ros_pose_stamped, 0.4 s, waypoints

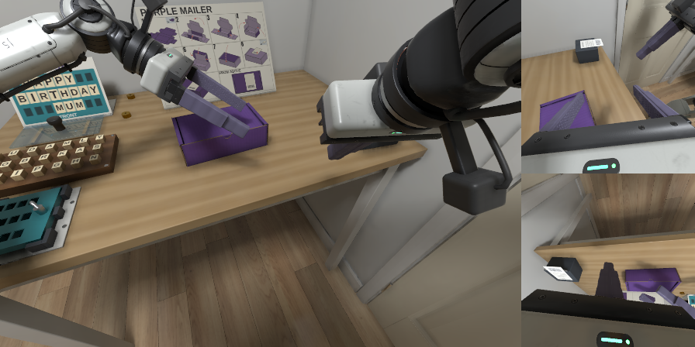R 435 -100 130, 59 6 -80, -12 99 -2, 0. L 534 74 135, 8 -80 -59, -98 -17 11, 118. Base. Head 4 44. Camera 152 6 345, 72 5 -70, 7 -100 0
right_pose: {position: {x: 0.4355, y: -0.1001, z: 0.1299}, orientation: {x: -0.060, y: 0.948, z: 0.011, w: 0.313}}
right_gripper: {position: 0.0000}
left_pose: {position: {x: 0.5341, y: 0.0742, z: 0.1348}, orientation: {x: 0.698, y: -0.555, z: 0.314, w: 0.326}}
left_gripper: {position: 0.1182}
base: {forward: 0.0000, left: 0.0000, turn_left: 0.000}
head: {pan: 0.068, tilt: 0.769}

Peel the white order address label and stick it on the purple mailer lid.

right_pose: {position: {x: 0.4695, y: -0.1579, z: 0.1299}, orientation: {x: -0.276, y: 0.897, z: -0.048, w: 0.340}}
right_gripper: {position: 0.0400}
left_pose: {position: {x: 0.5514, y: 0.1154, z: 0.1348}, orientation: {x: 0.740, y: -0.517, z: 0.321, w: 0.285}}
left_gripper: {position: 0.0782}
base: {forward: -0.0003, left: 0.0001, turn_left: -0.001}
head: {pan: 0.070, tilt: 0.769}
